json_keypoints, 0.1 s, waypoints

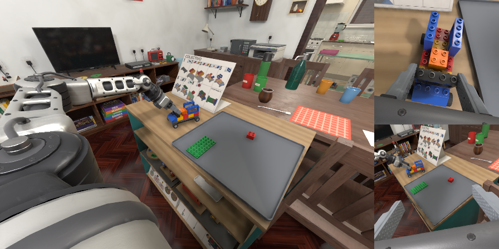R 339 -136 381, 51 77 -38, 85 -53 4, 110. L 482 540 87, 66 -18 -73, -27 -96 0, 63. Base. Head 46 36. Camera 99 61 429, 56 58 -59, 72 -70 0
{"right": {"points": [277.7, -229.3, 426.1, 283.5, -101.8, 377.8, 393.5, -170.9, 383.5]}, "left": {"points": [403.5, 562.0, 175.2, 470.8, 500.3, 87.1, 493.5, 579.8, 87.5]}, "base": [0.0, 0.0, 0.000], "head": [0.802, 0.629]}

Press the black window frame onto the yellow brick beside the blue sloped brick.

{"right": {"points": [279.5, -226.5, 426.2, 285.2, -99.1, 377.6, 395.2, -168.1, 383.3]}, "left": {"points": [401.1, 563.2, 174.6, 469.4, 506.3, 86.5, 489.0, 574.9, 86.2]}, "head": [0.797, 0.621]}
